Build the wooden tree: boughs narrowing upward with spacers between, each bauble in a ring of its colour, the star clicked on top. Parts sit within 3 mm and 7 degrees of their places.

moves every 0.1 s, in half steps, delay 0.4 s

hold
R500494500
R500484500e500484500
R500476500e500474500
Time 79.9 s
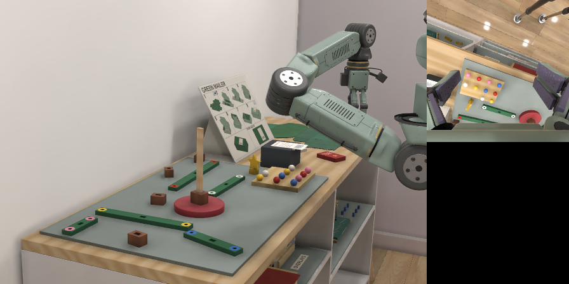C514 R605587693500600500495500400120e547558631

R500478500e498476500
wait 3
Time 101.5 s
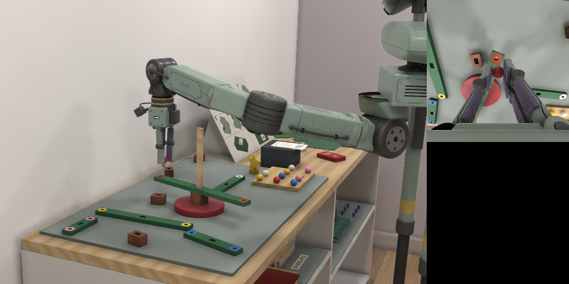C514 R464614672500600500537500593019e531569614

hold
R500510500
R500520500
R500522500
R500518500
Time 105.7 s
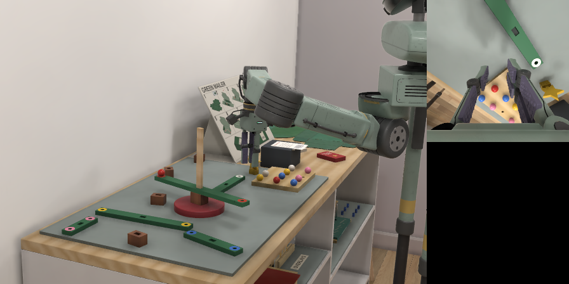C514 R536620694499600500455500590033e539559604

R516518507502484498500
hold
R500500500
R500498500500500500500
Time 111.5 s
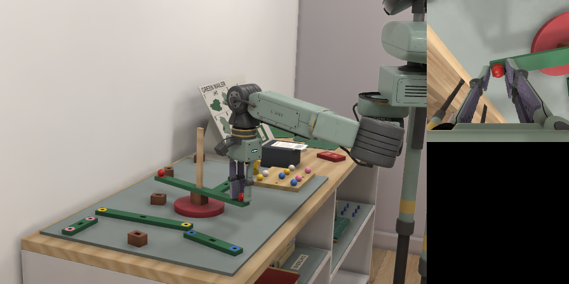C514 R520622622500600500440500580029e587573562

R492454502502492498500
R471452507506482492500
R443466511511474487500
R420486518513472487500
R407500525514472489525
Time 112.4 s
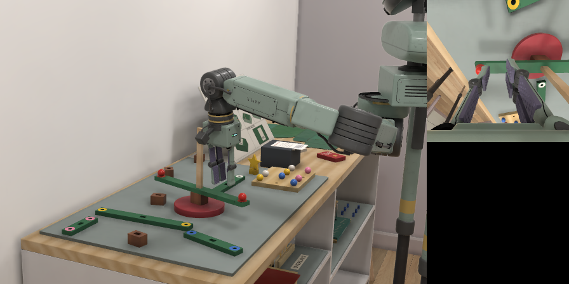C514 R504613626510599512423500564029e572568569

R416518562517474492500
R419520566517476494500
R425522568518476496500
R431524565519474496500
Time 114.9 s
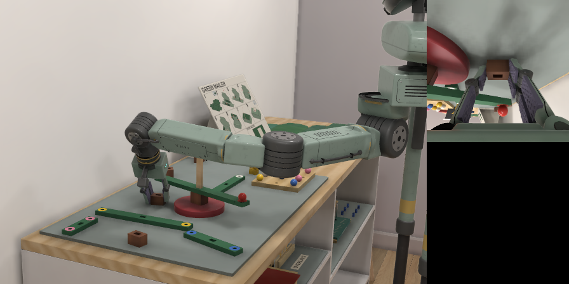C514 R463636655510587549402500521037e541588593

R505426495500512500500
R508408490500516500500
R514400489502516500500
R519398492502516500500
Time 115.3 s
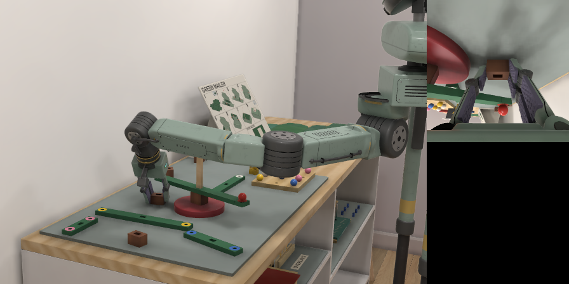C514 R463632654511587549403500522037e540586594

R521402493502516498500
R523404495502516498500
R530404495502516498500
R536404496502516500500
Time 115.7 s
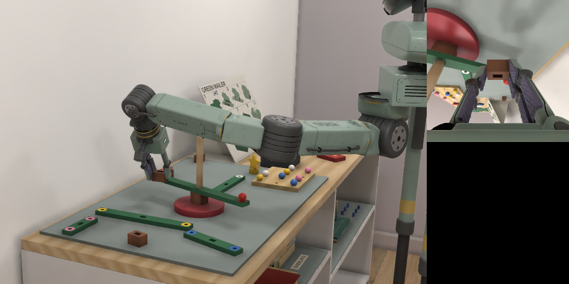C514 R465612652516586548406499533037e540575596

R542412495502518500500
R549414489502520498500
R561430482500522498500
R571448478498522500500e539454473
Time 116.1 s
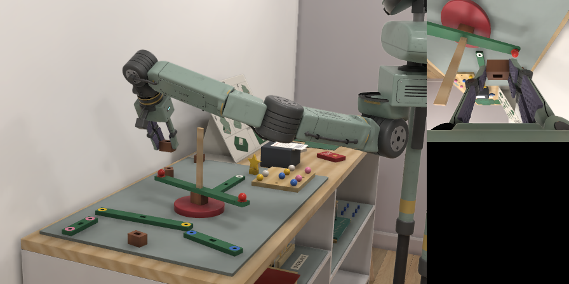C514 R471591651522586546410500544037e540565599

R561478478498522500500e541460472
R542504484498522500500e525480482
R519512492498514500500
hold
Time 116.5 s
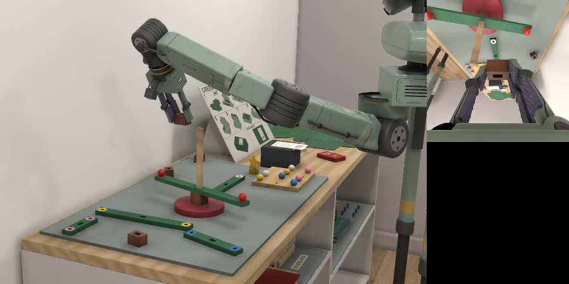C514 R483574648529586542418500557037e546556596

R502500500
hold
R500502500
R498504500
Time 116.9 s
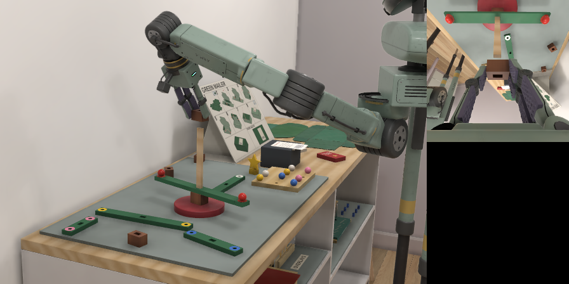C514 R491573645533587537426500567037e549553594

R498508500500500498500
R498510500
R500512500
R500510500
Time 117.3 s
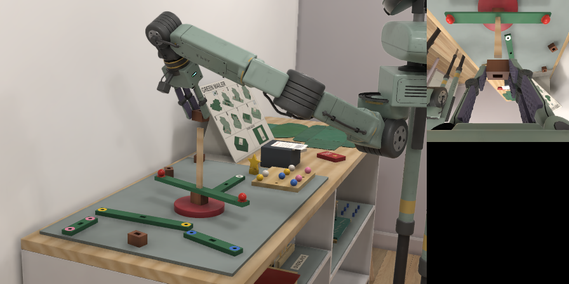C514 R491574645533587537426500567037e549554594

R500510500
R500510500
R500510498
R500510498
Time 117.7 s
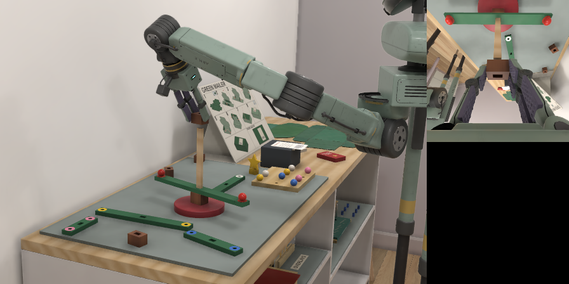C514 R491576645534586537426501567037e549555593

R500510500
R500510500
R500510500
hold
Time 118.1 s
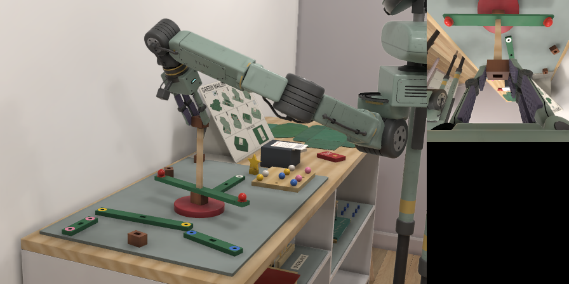C514 R490578645534586537426501567037e549556592

hold
hold
hold
R500520500
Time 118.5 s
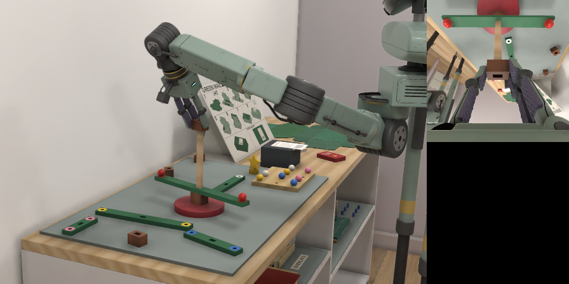C514 R491580645534586537426500567037e549557592

R500544500
R500562500
R500570500
R498574500
R500578500
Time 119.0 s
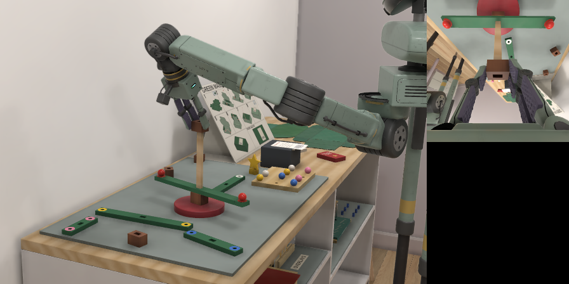C514 R491583645534587537426501567037e549559590

R500578500
R500574500
R500568498
R500560498
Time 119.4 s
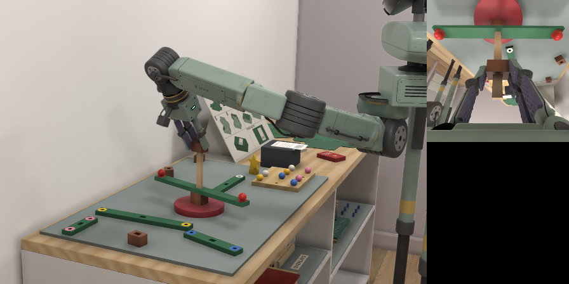C514 R491599645534586537426501567037e550567586

R500546500
R500528500
R500510500
R500502500500500500511
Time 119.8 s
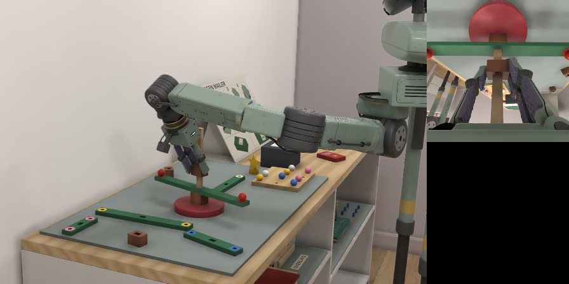C514 R491615645534586537426501567037e550574584

hold
hold
hold
hold
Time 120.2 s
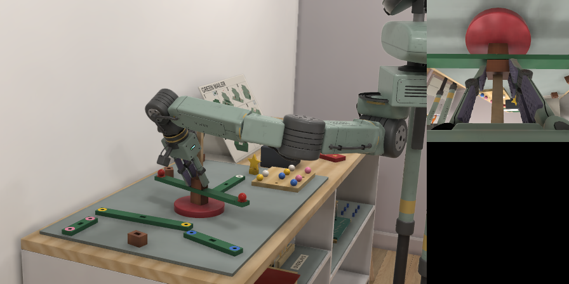C514 R491620645534586537426501567037e550576583

hold
R487482489497510505500
R477466479494522508500
R466470477492528508500e474458539
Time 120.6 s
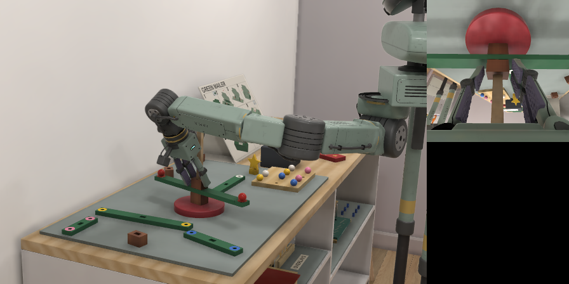C514 R491620645534586537426501567048e550576583

R458484477492532510500e473460543
R454494478492534512500e469476544
R450504481491534512497e469482546
R448512481491534514500e471488544
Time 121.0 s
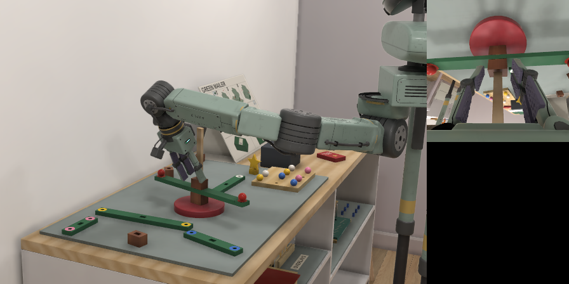C514 R486615642535589529435500576048e547571588

R449512483493534514500
R447514483495534513500
R447516485495534515500
R447516485496534517500
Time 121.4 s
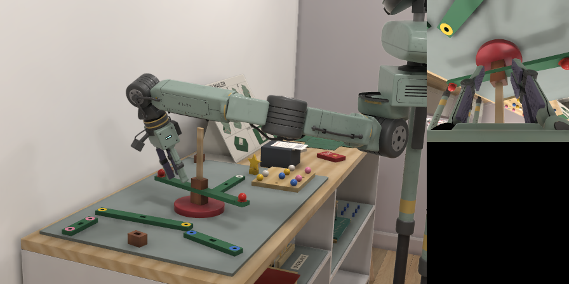C514 R475615637532593515457500590045e540566598

R445516486496534517500
R445516486497534515500
R445518484499536515500
R447518485500534516500
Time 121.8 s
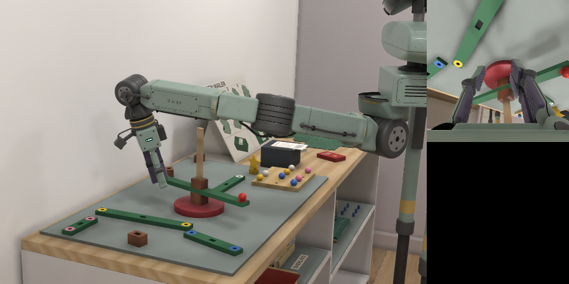C514 R464618634525597505482500598045e535568606

R448518487502534516500
R452520488502534516500
R458522489502534516500
R474524494504530516500
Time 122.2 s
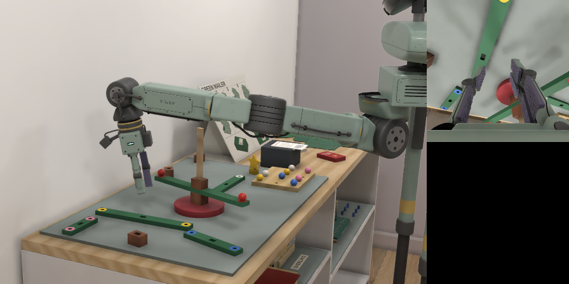C514 R452621631515599499508500600045e531570613

R485524497505526513500
R493516497504516507500
hold
hold
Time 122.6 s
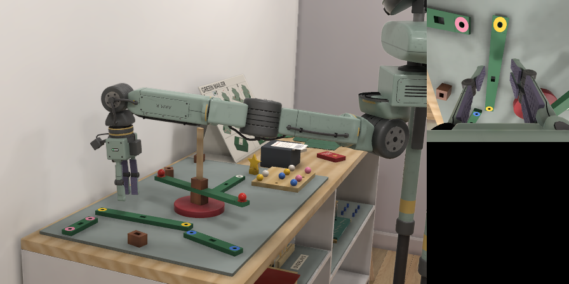C514 R443626629503600499532500595045e530572614

hold
hold
hold
R500520500
R498538498
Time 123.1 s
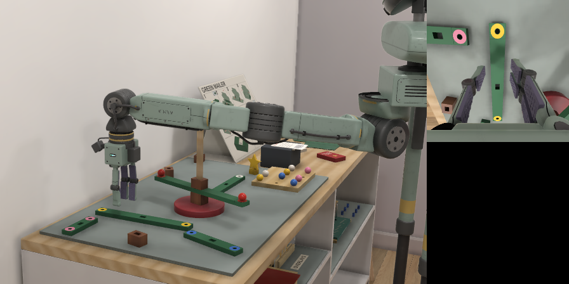C514 R443628628500600500539500592045e531573612

R498544498
R500538500498500500475
R502524500
R500512500
hold
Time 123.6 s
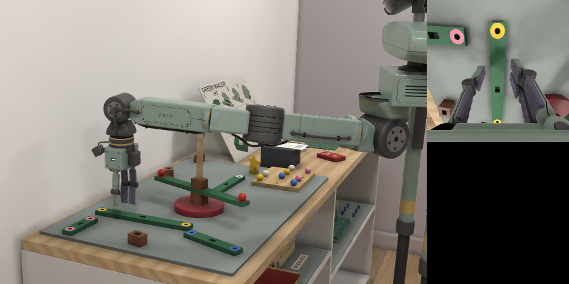C514 R442633628500600500539500592045e531576611

hold
hold
hold
hold
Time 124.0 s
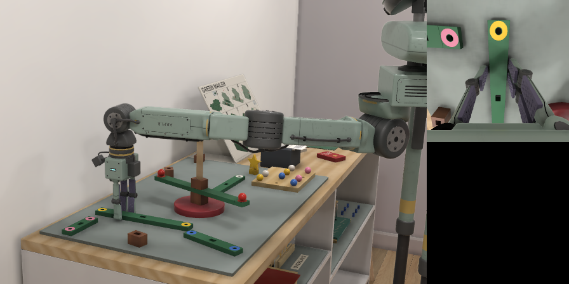C514 R442638628500600500539500592030e531578610

R502474502500504498500
R508446506500508498500
R520420514500510498500
R532408521499512496500
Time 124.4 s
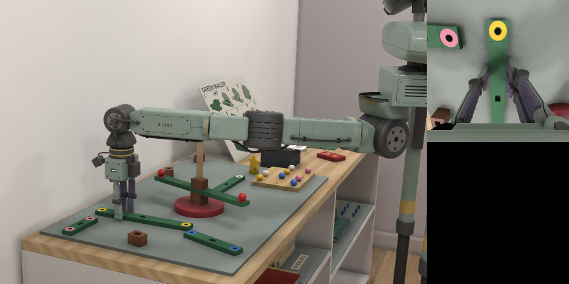C514 R442638628500600500539500592029e531578610

R539404528499514496500
R544406531499514496500
R548404532499514496500
R549406534499512496500
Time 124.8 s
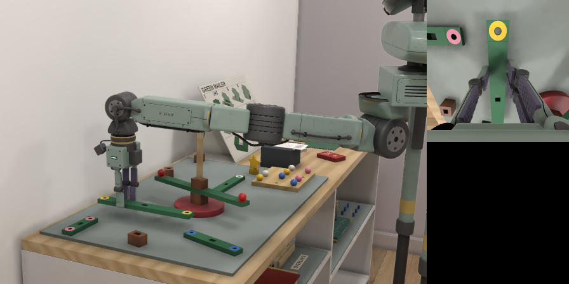C514 R445625630501600499545500589029e533570610

R549408536499512496500
R550412538499512496500
R553416541499512496500
R557422544500512498500
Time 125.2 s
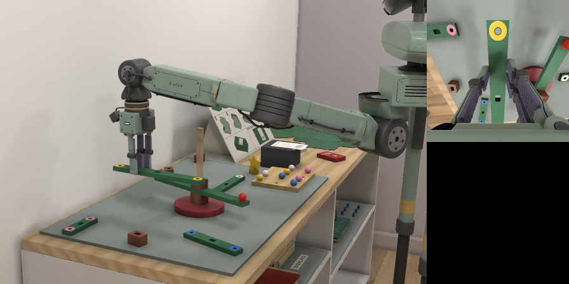C514 R455604637502600498554500584029e537558608

R565430549500512500500
R567442550502510502500
R553470543505506503500
R538494532507504505500
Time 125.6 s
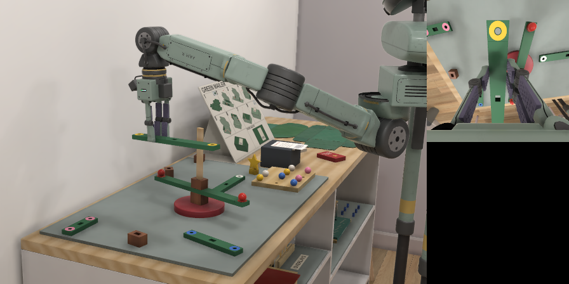C514 R467585646504600497561500579029e542548608

R521504518
hold
hold
hold
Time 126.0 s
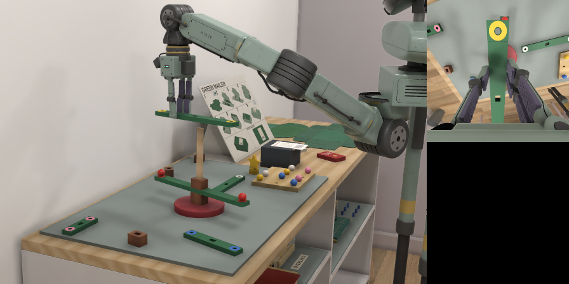C514 R479575656500600498566501575029e548543604

hold
hold
R500502500
R500506500
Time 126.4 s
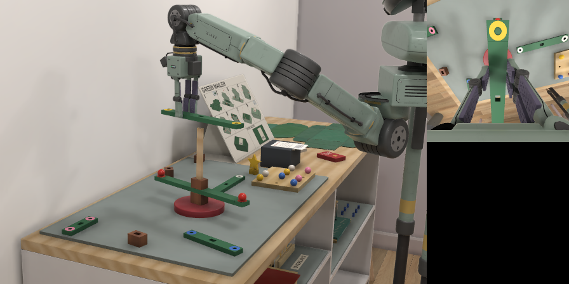C514 R481576657500600500567500574029e548543604

R498510498498500498500
R498510498
R500510500
R502508500
R500508500
R500510500
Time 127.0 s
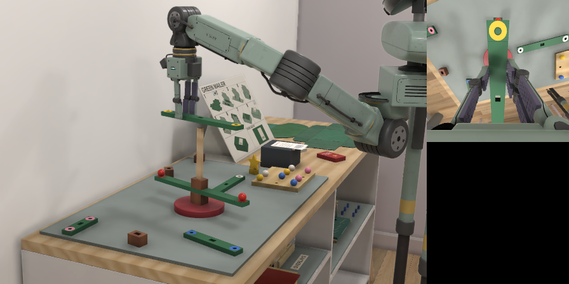C514 R481577657501600499567500574029e547544604

R500510502
R500510500
R500510500
R500510500
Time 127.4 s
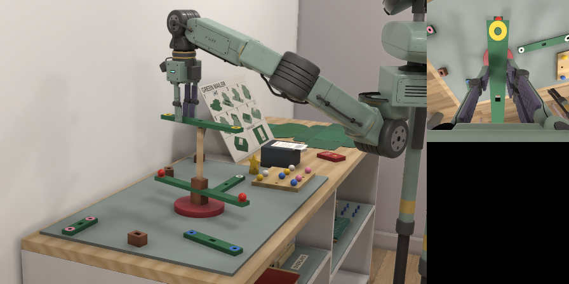C514 R481579657501600499567500574029e547545603

R500510500
hold
hold
hold
